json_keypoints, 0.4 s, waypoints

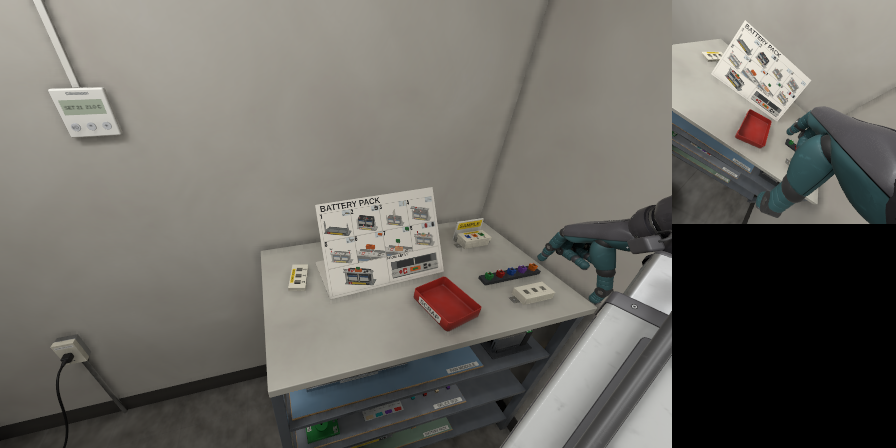R 311 -341 333, 0 -1 -100, 100 0 0, 59, tips 15 -6 122, 15 100 120, 6 37 87, -9 32 79, -18 32 71. Base. Camera 40 149 679, 82 -20 -53, -23 -97 0
{"arm": {"points": [310.5, -340.0, 453.0, 271.0, -341.1, 333.0, 350.4, -341.3, 333.1], "thumb": [15.2, -5.9, 122.1], "index": [15.3, 100.1, 119.6], "middle": [6.4, 36.8, 87.1], "ring": [-8.8, 31.5, 78.7], "little": [-18.3, 32.2, 70.8]}, "base": [0.0, 0.0, 0.000]}

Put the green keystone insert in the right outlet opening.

{"arm": {"points": [358.4, -374.0, 412.0, 331.6, -382.9, 292.0, 388.0, -384.4, 292.7], "thumb": [15.2, 12.0, 122.1], "index": [15.2, 85.9, 122.7], "middle": [6.5, 36.7, 86.8], "ring": [-8.9, 31.7, 78.5], "little": [-18.2, 32.7, 71.4]}, "base": [0.0, 0.1, 0.000]}
